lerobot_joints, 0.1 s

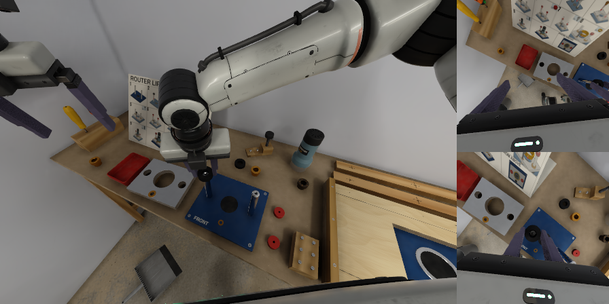R joints 117 6 -108 105 98 -71 95, 410 32 162, 26 0 -97, 1 -100 0, 43. L joints 131 59 -108 104 105 -94 48, 464 310 296, 21 2 -98, 8 -100 0, 128. Torso joints 385. Base. Head -6 47. Camera 149 -8 514, 68 -7 -73, -10 -99 0
{"right_j1.pos": 117.1, "right_j2.pos": 5.8, "right_j3.pos": -107.8, "right_j4.pos": 104.9, "right_j5.pos": 98.0, "right_j6.pos": -71.2, "right_j7.pos": 95.3, "right_grip.pos": 33, "left_j1.pos": 130.5, "left_j2.pos": 58.6, "left_j3.pos": -108.1, "left_j4.pos": 103.9, "left_j5.pos": 104.7, "left_j6.pos": -93.8, "left_j7.pos": 47.9, "left_grip.pos": 100, "t1.pos": 385.1, "forward.pos": 0.0, "left.pos": 0.0, "turn_left.pos": 0.0, "pan.pos": -5.9, "tilt.pos": 46.9}

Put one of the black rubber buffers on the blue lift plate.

{"right_j1.pos": 116.7, "right_j2.pos": 5.7, "right_j3.pos": -108.1, "right_j4.pos": 105.0, "right_j5.pos": 97.5, "right_j6.pos": -70.9, "right_j7.pos": 95.6, "right_grip.pos": 32, "left_j1.pos": 130.5, "left_j2.pos": 58.6, "left_j3.pos": -108.1, "left_j4.pos": 103.8, "left_j5.pos": 104.7, "left_j6.pos": -93.8, "left_j7.pos": 47.9, "left_grip.pos": 100, "t1.pos": 385.1, "forward.pos": -0.2, "left.pos": 0.0, "turn_left.pos": 0.0, "pan.pos": -5.9, "tilt.pos": 46.9}
